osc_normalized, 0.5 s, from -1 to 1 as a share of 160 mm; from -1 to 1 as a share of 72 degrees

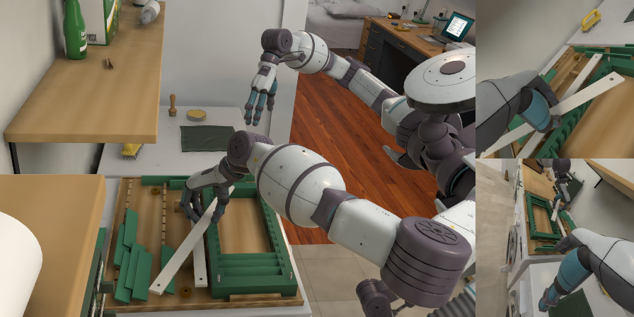R 561 -397 194, 0 0 -100, 58 82 0, 119, tips 21 -14 152, 34 130 154, 9 130 155. L 778 67 106, -4 2 -100, -90 44 4, 22, tips 21 -35 153, 29 -77 155, 6 -78 154. Base. Camera 873 1059 825, -14 -87 -48, -99 12 7

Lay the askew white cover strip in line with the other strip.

[0.000, 0.000, 0.000, 0.000, 0.000, 0.000, -1.00, 0.000, 0.000, 0.000, 0.000, 0.000, 0.000, 0.000, 0.000, 0.000, 0.103, -0.375, -0.006, 0.000, 0.001, 0.274, 0.87, 0.000, 0.000, 0.000, 0.000, 0.000, 0.000, 0.000, 0.000, 0.000, 0.000, 0.000, 0.000]
